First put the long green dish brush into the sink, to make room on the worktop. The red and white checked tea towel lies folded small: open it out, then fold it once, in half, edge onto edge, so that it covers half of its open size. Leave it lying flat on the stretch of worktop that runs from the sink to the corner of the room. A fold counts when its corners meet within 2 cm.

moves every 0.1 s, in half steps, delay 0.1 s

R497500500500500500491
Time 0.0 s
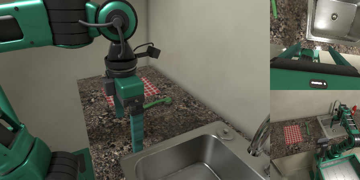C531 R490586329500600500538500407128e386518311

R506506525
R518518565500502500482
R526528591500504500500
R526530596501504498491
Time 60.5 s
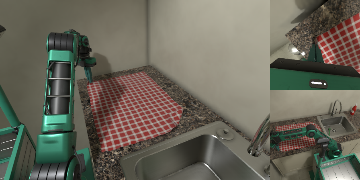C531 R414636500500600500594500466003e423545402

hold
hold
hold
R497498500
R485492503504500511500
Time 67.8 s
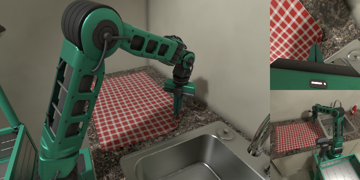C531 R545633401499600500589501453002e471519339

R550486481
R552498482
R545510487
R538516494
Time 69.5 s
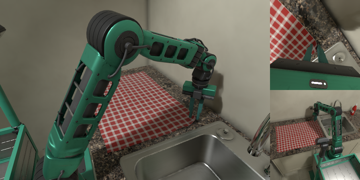C531 R564636397500600500588500453026e482525342

R500498497498500499500
R509490492493500489500
R521484486490500480500
R528486484490500477500
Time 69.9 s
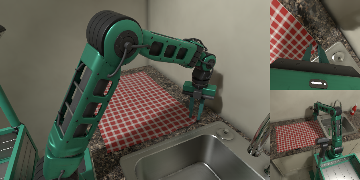C531 R565635397503600498588496453026e481525343

R528500484491500483500
R524514486
R518522486
R509516492
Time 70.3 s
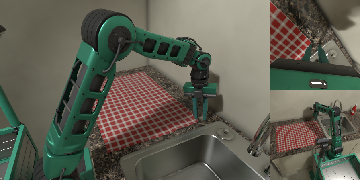C531 R571635393515599492587483454026e478524347

R501498498
R498462499
R496430505
R484428531506494499500
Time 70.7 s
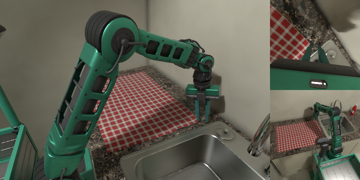C531 R573635392515599492587483454026e479524347

R473448558509490502503
R463468580512486501500
R455488597514484501505
R454496598516484502500
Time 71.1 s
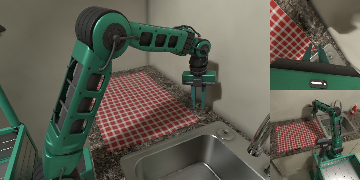C531 R568623404515599499590486459026e474522347

R453496600516482502503
R454496601516482502500
R451494602516482502500e541526522
R453496600516482502500
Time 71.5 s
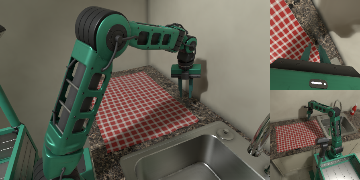C531 R558622426513598512595491470034e475523348

R454494598518484504504
R451496602518482504500
R452494597516482502500
R451494599516482502500
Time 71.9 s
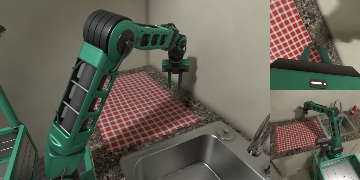C531 R548622448508597524598496482038e478526351

R452494597516484502504
R451494599516484502500
R452494597516482502500
R453494600518482504500
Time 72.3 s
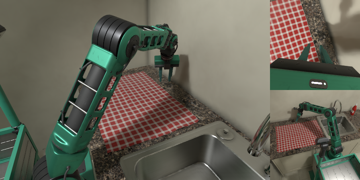C531 R538621470503593535600499495042e482530358

R452492597516484502504
R452492597517484501500
R452492597517482501500
R453494596516482502500
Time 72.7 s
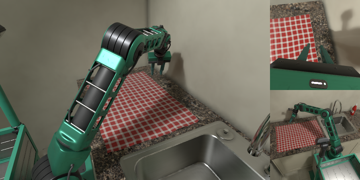C531 R528620493496589546600500508046e485536367

R449494598516484502504
R449496598518482504500
R451500596518482504500
R453510596514488501500
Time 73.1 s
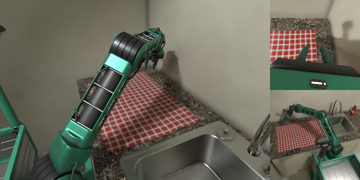C531 R518619514487583555598501522050e488546379

R453520593511494499500
R458532586511498499500
R461538579510500497500
R476522544
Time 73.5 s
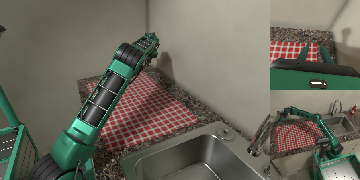C531 R508624535483578561596499528050e486558394

R489506514
hold
hold
hold
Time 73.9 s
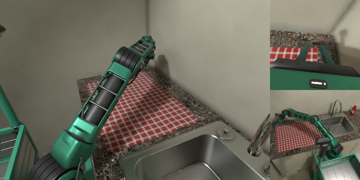C531 R506627541484577562596497528050e484562398

hold
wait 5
R494526498498496503500
R491552498495492506500
R496554499
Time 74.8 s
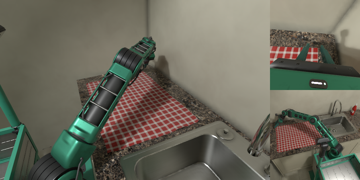C531 R505631541482577561595499530050e485563399

R496528499500498503484
R495512496500500500500
R495502496500500500467
R488502496
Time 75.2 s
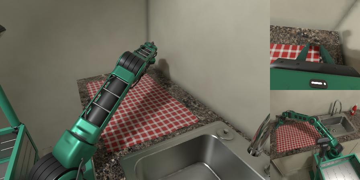C531 R505637541479577560595501531050e487567400

R485502493500500500460
R481502492498500499490
R481502492498500499495
R478502493500500500495
